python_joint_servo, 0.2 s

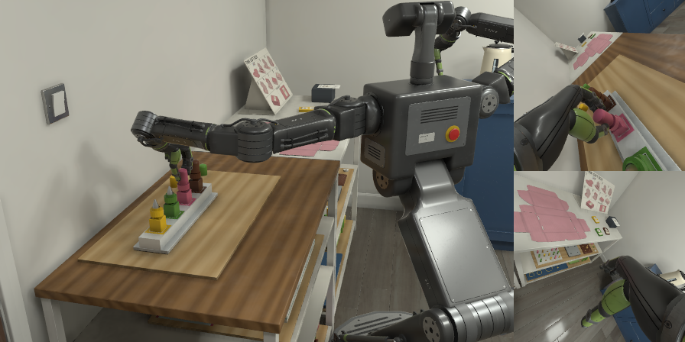R joints -1 114 33 122 -77 74 -136, 382 -306 314, 0 0 -100, 100 0 0, 96, tips 15 -12 123, 21 106 124, 4 106 125, -13 107 122, -28 104 102. L joints 90 110 -86 64 133 -92 -88, 219 654 139, 11 -8 -99, -72 68 -13, 23, tips 15 -27 124, 24 -65 125, 6 -64 125, -10 -43 56, -22 -41 51. Torso joints 342. Base. Camera -1220 925 707, 88 -31 -36, -34 -94 -3
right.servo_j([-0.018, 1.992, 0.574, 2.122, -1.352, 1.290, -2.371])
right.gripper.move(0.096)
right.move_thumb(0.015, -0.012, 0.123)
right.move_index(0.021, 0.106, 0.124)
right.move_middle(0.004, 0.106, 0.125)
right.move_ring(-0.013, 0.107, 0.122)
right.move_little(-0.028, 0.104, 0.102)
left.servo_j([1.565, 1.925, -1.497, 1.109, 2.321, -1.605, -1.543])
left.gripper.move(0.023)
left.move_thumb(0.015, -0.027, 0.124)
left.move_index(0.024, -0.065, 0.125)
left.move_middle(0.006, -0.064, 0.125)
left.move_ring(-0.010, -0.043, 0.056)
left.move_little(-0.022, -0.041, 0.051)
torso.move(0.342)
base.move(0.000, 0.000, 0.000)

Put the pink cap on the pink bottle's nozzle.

right.servo_j([-0.019, 1.994, 0.575, 2.122, -1.352, 1.289, -2.371])
left.servo_j([1.566, 1.927, -1.508, 1.108, 2.324, -1.601, -1.551])
left.gripper.move(0.008)
left.move_thumb(0.017, -0.040, 0.121)
left.move_index(0.023, -0.058, 0.123)
left.move_middle(0.006, -0.057, 0.122)
left.move_ring(-0.010, -0.043, 0.055)
left.move_little(-0.021, -0.041, 0.052)
